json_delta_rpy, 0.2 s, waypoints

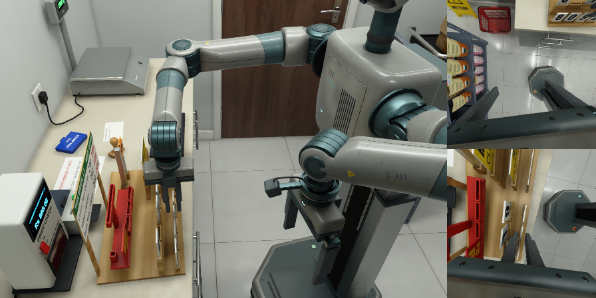R 610 17 115, 0 0 -100, -99 14 0, 20. L 385 354 284, 0 0 -100, 0 -100 0, 128. Base. Camera 674 746 937, -22 -73 -64, -96 27 1

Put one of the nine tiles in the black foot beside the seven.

{"right": {"position": {"x": 0.2, "y": -1.7, "z": -15.0}}, "left": {"rotation": {"roll": 0.1, "pitch": 0.0, "yaw": 0.0}}, "base": {"forward": 0.0, "left": 0.1, "turn_left": 0.0}}
